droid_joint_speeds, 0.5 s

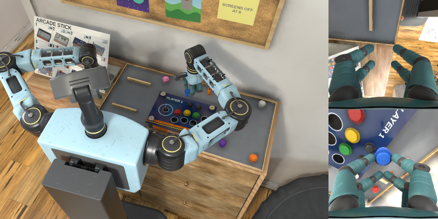R joints 87 47 -83 93 87 -94 11, 517 -219 135, 1 0 -100, 82 57 1, 28, tips 19 -22 131, 19 22 131, -19 7 127, -19 -8 126. L joints 104 57 -97 125 -81 89 -112, 384 178 161, 0 0 -100, -100 0 0, 34, tips 18 25 131, 19 -25 131, -19 -25 131, -19 25 131. Torso joints 805. Base. Camera -392 -354 1227, 57 17 -81, 26 -96 -1

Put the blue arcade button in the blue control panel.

[-0.07, 0.73, 0.00, 0.57, 0.02, 0.08, 0.43, 0.88, 0.000, 0.000, 0.000, 0.000, 0.000, 0.000, 0.000, 0.000, 0.000, 0.000, 0.000, 0.000, 0.00, 0.00, 0.00, 0.00, 0.00, 0.00, 0.00, 0.70, 0.000, 0.000, 0.000, 0.000, 0.000, 0.000, 0.000, 0.000, 0.000, 0.000, 0.000, 0.000, 0.000, 0.000, 0.000, 0.000]
